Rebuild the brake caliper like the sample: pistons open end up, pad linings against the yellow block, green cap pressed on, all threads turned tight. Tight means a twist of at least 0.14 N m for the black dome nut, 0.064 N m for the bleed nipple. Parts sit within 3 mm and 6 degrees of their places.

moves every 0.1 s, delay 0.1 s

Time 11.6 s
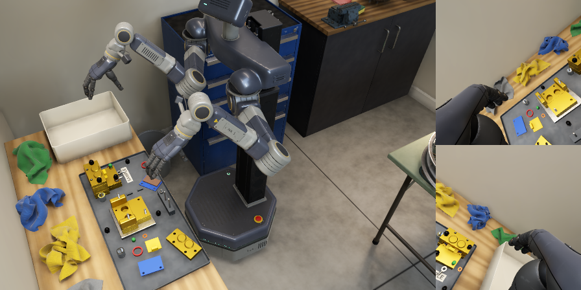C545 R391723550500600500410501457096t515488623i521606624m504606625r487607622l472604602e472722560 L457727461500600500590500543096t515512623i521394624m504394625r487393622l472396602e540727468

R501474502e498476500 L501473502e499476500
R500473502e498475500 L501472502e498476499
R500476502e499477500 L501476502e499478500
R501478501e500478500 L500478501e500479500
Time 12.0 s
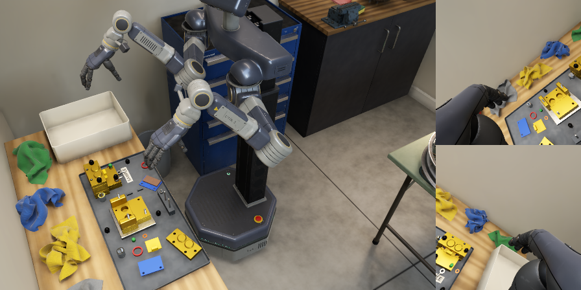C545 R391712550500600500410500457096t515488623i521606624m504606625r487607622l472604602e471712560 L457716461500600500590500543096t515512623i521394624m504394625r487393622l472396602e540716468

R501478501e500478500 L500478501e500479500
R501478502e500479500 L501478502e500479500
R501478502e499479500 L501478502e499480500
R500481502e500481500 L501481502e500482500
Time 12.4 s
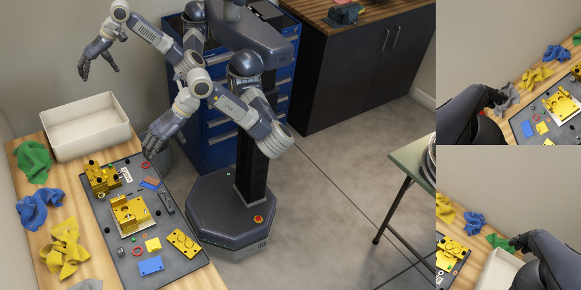C545 R392702550500600500410501457096t515488623i521606624m504606625r487607622l472604602e472702560 L457707461500600500590500543096t515512623i521394624m504394625r487393622l472396602e540706468

R500488502e501486500 L500487502e501486501
hold
R501499501
hold
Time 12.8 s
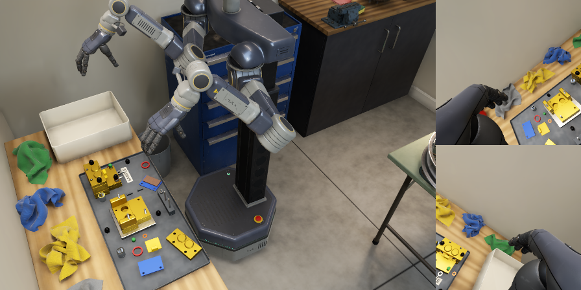C545 R391698550500600500410500457096t515488623i521606624m504606625r487607622l472604602e472696560 L457702461500600500590500543096t515512623i521394624m504394625r487393622l472396602e540700468

hold
hold
B500501500
B502506501
B505515502
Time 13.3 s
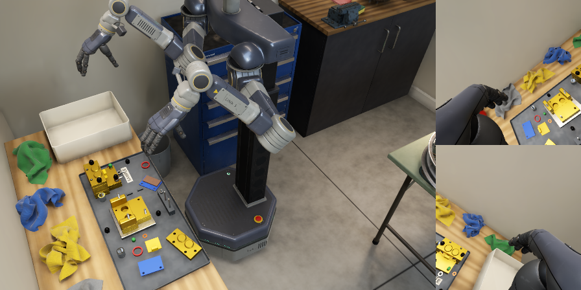C545 R391698550500600500410500457096t515488623i521606624m504606625r487607622l472604602e472696560 L457702461500600500590500543096t515512623i521394624m504394625r487393622l472396602e540700468

B508524503
B511533504
B514541505
B516547506
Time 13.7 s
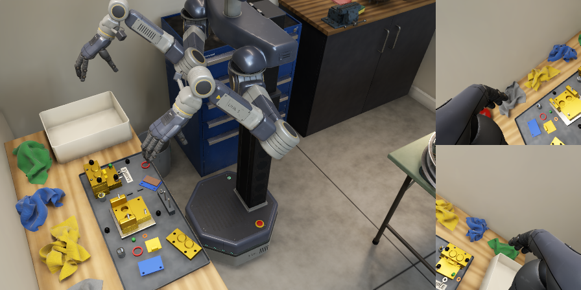C545 R393698540500600500410500456096t515488623i521606624m504606625r487607622l472604602e474696550 L459702451500600500590500544096t515512623i521394624m504394625r487393622l472396602e543700458

B517551506
B517554507
B517554507
B517552507
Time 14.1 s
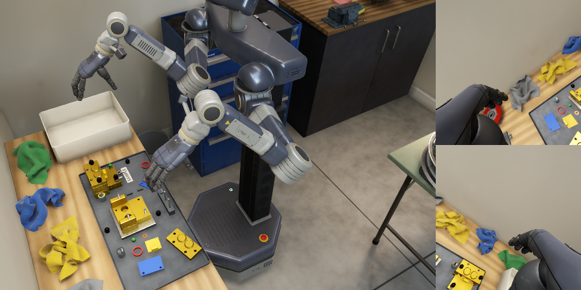C545 R397698512500600500411501455096t515488623i521606624m504606625r487607622l472604602e478696525 L465702426500600500589500545096t515512623i521394624m504394625r487393622l472396602e549701435

B516549506
B515545505
B513539505
B510531504
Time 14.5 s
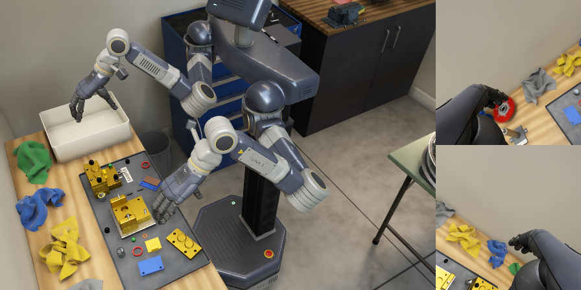C545 R402698487500600501412501453096t515488623i521606624m504606625r487607622l472604602e482696501 L472703401500600500588500547096t515512623i521394624m504394625r487393622l472396602e555700412

B507522503
B504512501
hold
hold
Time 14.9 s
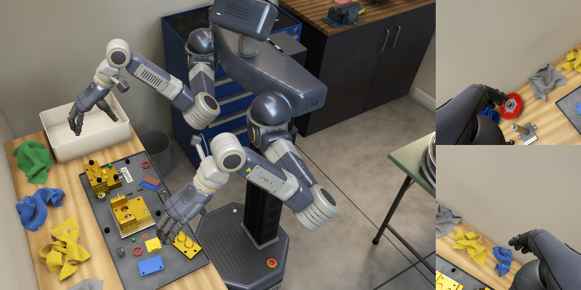C545 R405698474500600501412501452096t515488623i521606624m504606625r487607622l472604602e484696490 L475703389500600501588500548096t515512623i521394624m504394625r487393622l472396602e558700401

hold
hold
hold
hold
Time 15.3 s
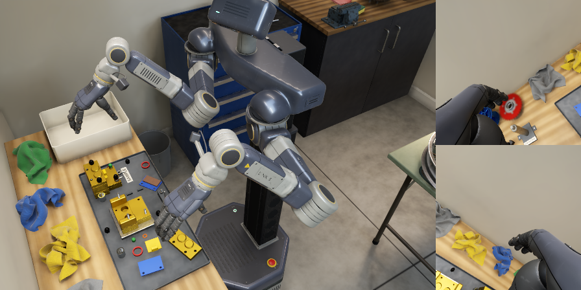C545 R404698476500600500412500452096t515488623i521606624m504606625r487607622l472604602e484696490 L474702391500600500588500548096t515512623i521394624m504394625r487393622l472396602e557700402

hold
hold
hold
hold
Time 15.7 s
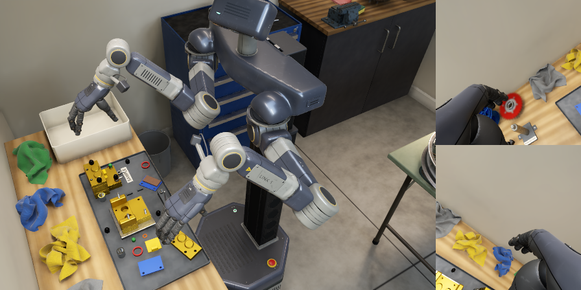C545 R404698475500600501412500452096t515488623i521606624m504606625r487607622l472604602e484696490 L475702390500600500588500548096t515512623i521394624m504394625r487393622l472396602e558700402

hold
R499499501500501501500
R496497503499502502500
R492495506499504504500e492505500
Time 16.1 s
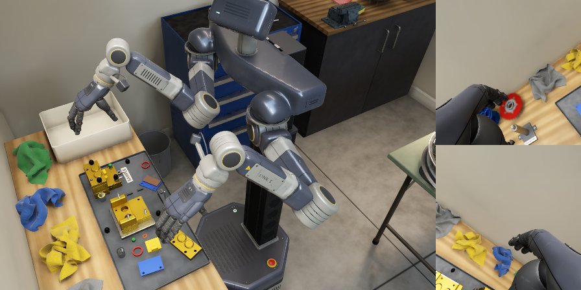C545 R404698475500600500412500453096t515488623i521606624m504606625r487607622l472604602e484696490 L475702390500600500588500548096t515512623i521394624m504394625r487393622l472396602e558700402

R488492509498505506500e489510499
R484490510498507508500e488511500
R482488512497508510500e486513501
R480486513497509511500e482518502
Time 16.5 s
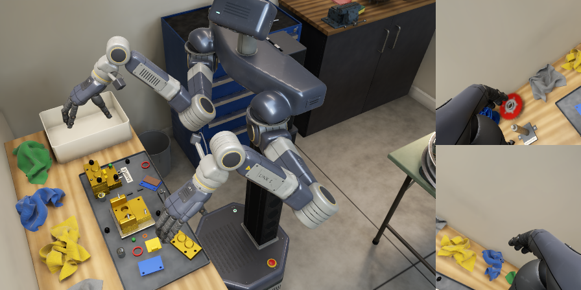C545 R398695478491600498409491460096t515488623i521606624m504606625r487607622l472604602e480699490 L475702390500600500588500548096t515512623i521394624m504394625r487393622l472396602e557700402

R479483513497509513500e481518503
R479481514497510515500e479522505
R479478514496510517500e476524507
R480477514496509518500e475525509
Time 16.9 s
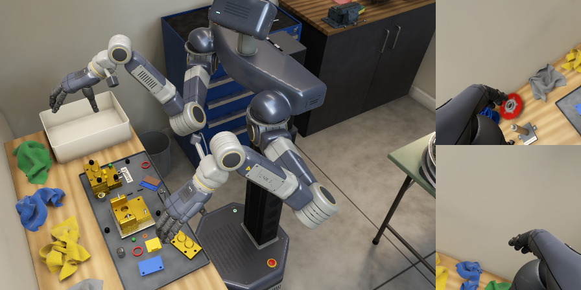C545 R388687483471596497408471474096t515488623i521606624m504606625r487607622l472604602e472707492 L475702390500600500588500548096t515512623i521394624m504394625r487393622l472396602e558700402

R483476512496508520500e476526511
R487475508496506521500e473528515
R490477504497504521500e473529518
R494480499498502521500e473530522
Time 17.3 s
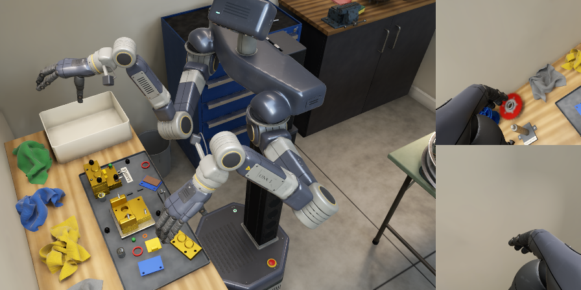C545 R379676488443582497418443487096t515488623i521606624m504606625r487607622l472604602e460719497 L475702390500600500588500548096t515512623i521394624m504394625r487393622l472396602e558700402

R498484493498499521500e474530525
R502490487498496520500e475531529
R505497483499492518500e475530533
R508505480499489514500e475528537
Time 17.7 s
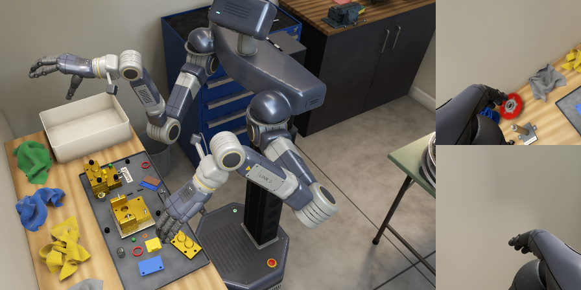C545 R377668484420560495441420489096t515488623i521606624m504606625r487607622l472604602e449732508 L475702390500600500588500548096t515512623i521394624m504394625r487393622l472396602e558700402

R509513480498485509500e475524540
R508518485498483503500e474518542
R506519493498483498500e473510542
R504517502498484494500e473502540
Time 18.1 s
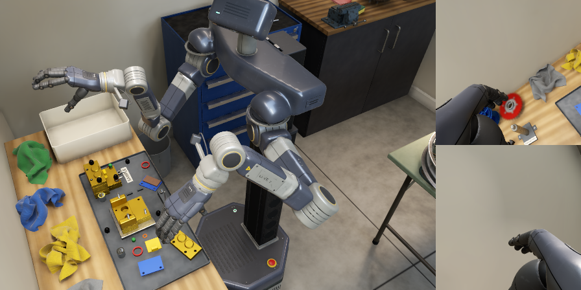C545 R380673474415548476456412480096t515488623i521606624m504606625r487607622l472604602e438742525 L475702390500600500588500548096t515512623i521394624m504394625r487393622l472396602e558700402

R502517510500486491500e474497540
R501518517503488489500e476494541
R498523523506490489500e480494544
R494528528509494490500e484495546
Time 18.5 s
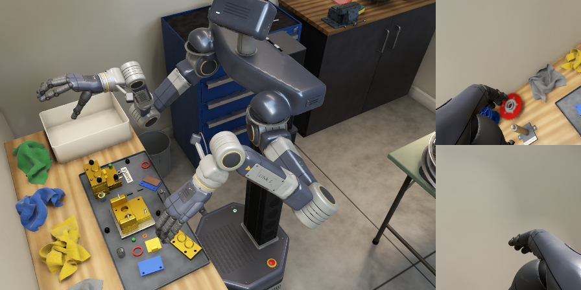C545 R381682476429557460451418470096t515488623i521606624m504606625r487607622l472604602e427742544 L475702390500600500588500548096t515512623i521394624m504394625r487393622l472396602e558700402

R490532533511497490500e489496547
R487534539511500489500e494498547
R486537543512502489500e499499546
R486538546512503489500e503500546
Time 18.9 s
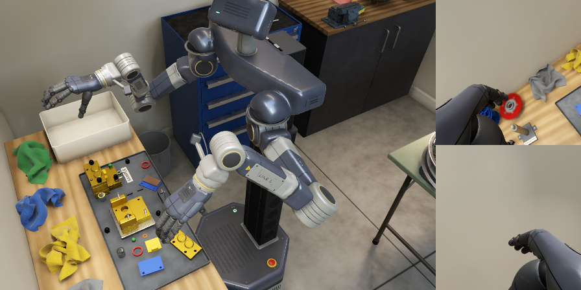C545 R377697491441573466441432456096t515488623i521606624m504606625r487607622l472604602e422741565 L475702390500600500588500548096t515512623i521394624m504394625r487393622l472396602e558700402

R488537548511503489500e507501544
R492535548510503489500e511501542
R497534547509504488500e513500539
R500533546508504488500e515500536
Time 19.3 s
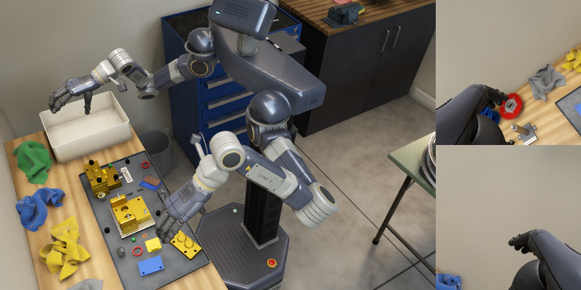C545 R373714512453587482429451449096t515488623i521606624m504606625r487607622l472604602e425742585 L475702391500600500588500548096t515512623i521394624m504394625r487393622l472396602e558700402

R503531543507503488500e516500534
R506528541505502488500e518500531
R509526539504502489500e520500528
R511524536504503490500e519500524
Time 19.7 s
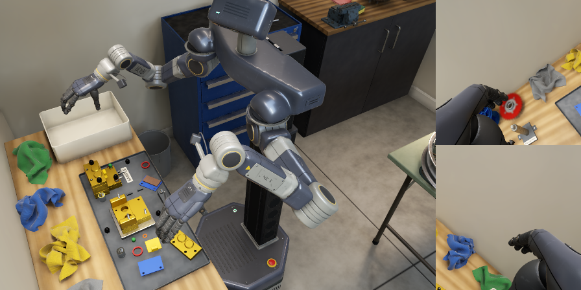C545 R375729531470595493420471448096t515488623i521606624m504606625r487607622l472604602e433742600 L475702391500600500588500548096t515512623i521394624m504394625r487393622l472396602e558701402

R512521532504502490500e518499521
R513518529502502490500e517499518
R513516526501502491500e517500516
R512514522501501492500e515500514
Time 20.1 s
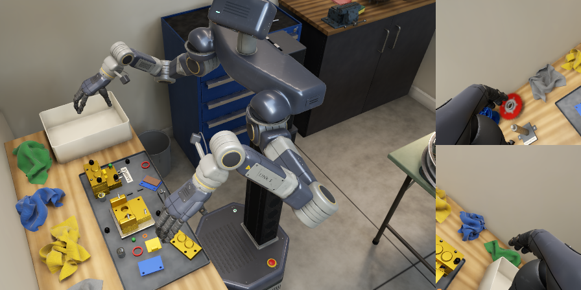C545 R380739546485599499414486450096t515488623i521606624m504606625r487607622l472604602e442742610 L475702391500600500588500548096t515512623i521394624m504394625r487393622l472396602e558700402

R512512519501501493500e513499512
R511510517501502494500e512499510
R509508513501501495500e509499507
R508506510500500496500e508500505
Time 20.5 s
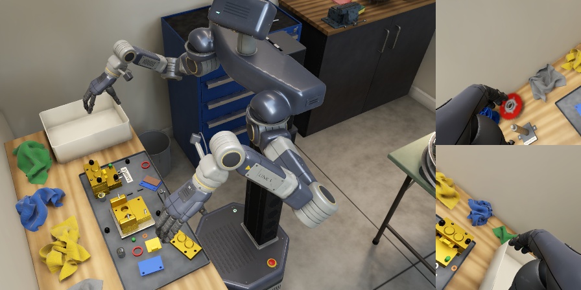C545 R386745555495600500412496452096t515488623i521606624m504606625r487607622l472604602e449743615 L474702391500600500588500548096t515512623i521394624m504394625r487393622l472396602e558700402

R506504508500501497500e506500504
R504502505e503500502
R502501502e501500501
hold
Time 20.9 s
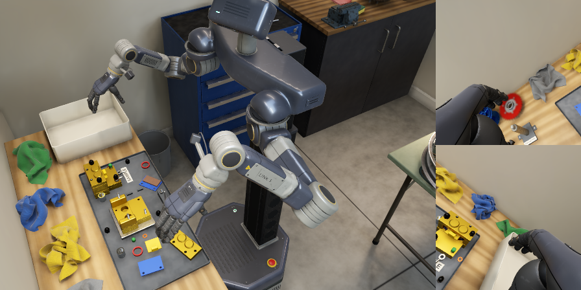C545 R388747558500600500412500453096t515488623i521606624m504606625r487607622l472604602e452743617 L475702391500600500588500548096t515512623i521394624m504394625r487393622l472396602e558700402

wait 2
R501499501
hold
R502499502
hold
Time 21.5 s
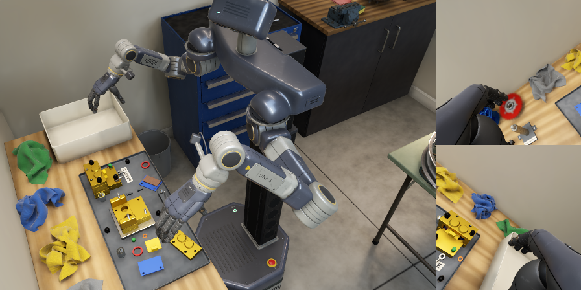C545 R389747558500600500412500453096t515488623i521606624m504606625r487607622l472604602e452743617 L474702391500600500588500548096t515512623i521394624m504394625r487393622l472396602e558700402

R501499501
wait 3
Lr500502501
Li501500500m501500500r500525500l501510505
Li502500500m502500500r501555484l504540505
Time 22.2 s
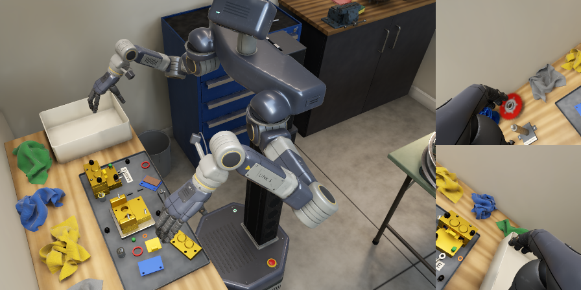C545 R389747558500600500412500453096t515488623i521606624m504606625r487607622l472604602e452743617 L474702391500600500588500548096t515512623i521394624m504394625r488394622l472396602e558700402

Lr502561458l507563484
Li502500500r502540445l506553458
Lr501514460l503526456
Ll501504471
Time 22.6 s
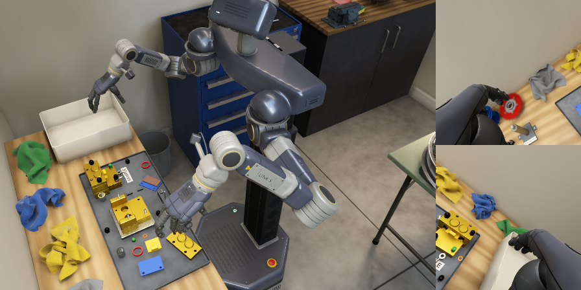C545 R389747558500600500412500453096t515488623i521606624m504606625r487607622l472604602e452743617 L475702391500600500588500548096t515512623i523395624m506394625r489460576l479461579e558700402

Lr501500496
Ll500500496
Rr500498500 Ll500500498
Ri501500500m501500500r500475500l501490505
Ri502500500m502500500r501445484l504460505
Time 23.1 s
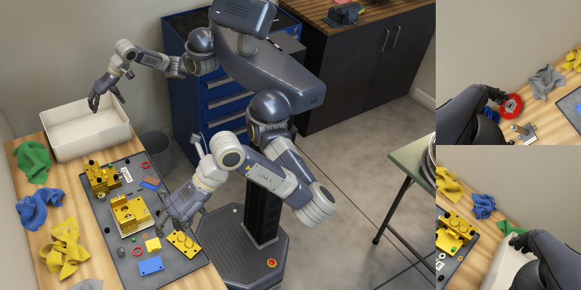C545 R389747558500600500412500453096t515488623i521606624m504606625r487606622l472604602e452743617 L474702391500600500588500548096t515512623i524395624m506394625r490460567l478461561e558700402

Rr502440459l507437484
Ri502500500r502460446l506447458
Rr501486460l503474456
Rr501498482l501496471
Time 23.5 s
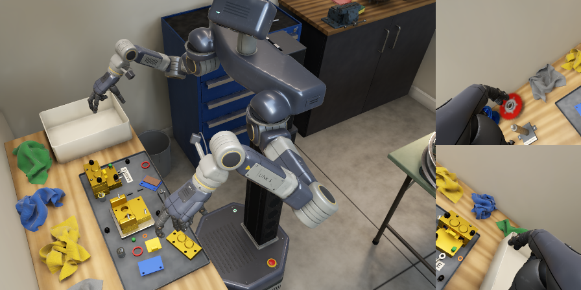C545 R389747558500600500412500453096t515488623i523606624m506606625r489542585l478543590e452743617 L474702391500600500588500548096t515512623i524395624m506394625r491460567l478461560e558700402

hold
R501501500500499500500t500505501i500492501m500495500r500500498l500500495 L500501501t500495501i500508501m500505500
R501505497500498500500t500512501i500485501m500488500r500500499 L497507503500501500500t500488501i500515501m500512500
R501511493501496500500i500486501m500488500 L492514507500503500500i500514501m500512500
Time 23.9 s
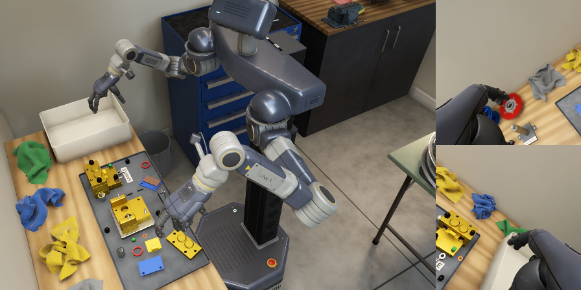C545 R389747558500600500412500452096t515489623i524604625m506606625r490540567l479539561e452743617 L474702391500600500588500548096t515511623i524396625m506395625r491460567l478461560e557701402

R500520488502493501500t500513500i500489500m500488500 L484524511500505500500t500487500i500511500m500512500
R499529483502490502500t500513500i500489500m500488500 L478534515500507500500t500487500i500511500m500512500
R499536479503487503500t500514500i500489500m500488500 L473542518500509500500t500486500i500511500m500512500e490525500
R500539477503485503500t500514500i500489500m500488500 L471546520500510500500t500486500i500511500m500512500e487526501
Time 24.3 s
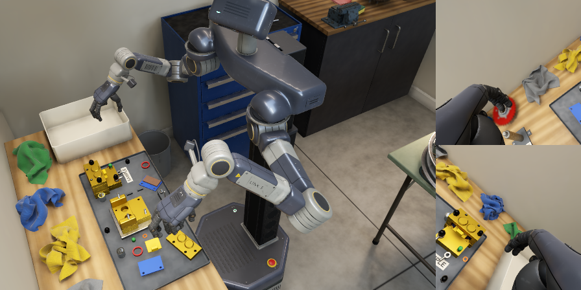C545 R388756553499600503418500443069t515504624i524586626m506590625r490540566l478539560e454747614 L468713395501600500591499541069t515496624i524414626m506410625r491460567l478461560e554708401

R500536479503487503500t500512500i500489500m500488500 L471547521500510501500t500490500i500505500m500511500e485527502
R500529483502490503500t500510500i500495500m501489500 L471547521500510501500t500497500i500505500m500505500
R501520488501493502500t500502500i500495500m501495500 L470546521499510501500t500498500m500504500
R501512493501495501500t500502500m500496500 L470546521499509500500t500498500i500503500r500500499
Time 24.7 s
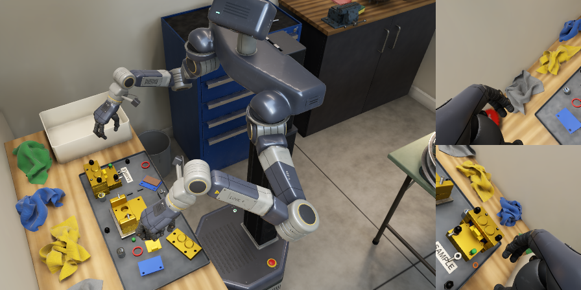C545 R388772544494600507430500428040t515520624i524573626m506575625r490540566l478539560e457753610 L454734404501600501596499526044t515482624i524423626m506424625r491460567l478461560e548719402

R501505498t500502499i500496499m500498499 L470547520500509500500t501486498i499508499m500508498r500500497l501499498e481522506
R501501500t501513497i499492498m499493498r500500498l501501498 L470547520500510501500t500496500i500503500m500502500r500500499l500500499e482521507
Rt500503500i500498500m500498500r500501500l501500500 L471547520500510501500t500501500i500499500m501500500r500500501e480521508
Rt501510498i499495499m500495499r500500498l501500498 L471547520500510501500l500500501e478520509
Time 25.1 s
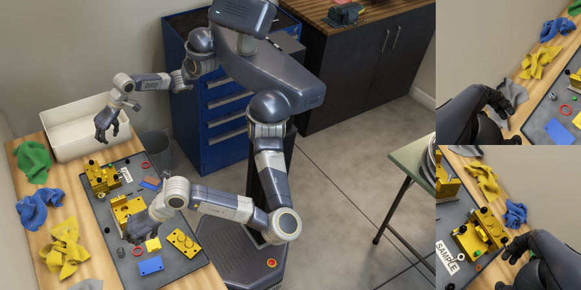C545 R388775542493599508434501425031t515524623i524569625m506570624r490540566l478539559e458754609 L440756413501600500599499511030t516474623i523430625m506429624r491460565l479461559e539730405

Rt499494502i500504501m500503501r500500501l500500501 L470547520500510501500e476518510
L470547520500509500500m500499500e475516510
Ri501505501 L470547520500509501500e473514511
L471545519499509501500
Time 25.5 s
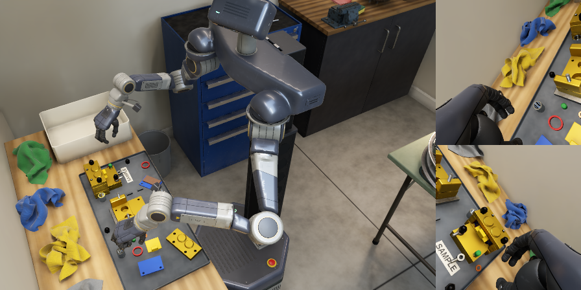C545 R388775542493599507434501425029t515525624i523569625m506570625r490540565l479539559e458754609 L426777422501600500600499496039t515480624i524426626m507426625r491460566l479461559e528738409

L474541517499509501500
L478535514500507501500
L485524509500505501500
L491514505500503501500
